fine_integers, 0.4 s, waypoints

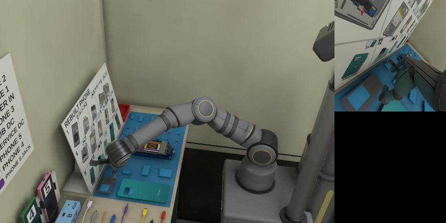R 574 114 30, 11 4 -99, 17 -98 -2, 26, tips 13 13 91, 14 66 91, 5 36 62. Base. Camera 265 979 928, 12 -81 -57, -99 -16 3
57419,11370,2956,-30919,-2704,-1790,2592,1306,1286,9072,1360,6637,9097,535,3637,6219,0,0,0

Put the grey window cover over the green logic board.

59069,13735,1541,-31328,227,-1902,2610,1341,1196,9072,1363,6642,9092,533,3638,6230,0,1,-1
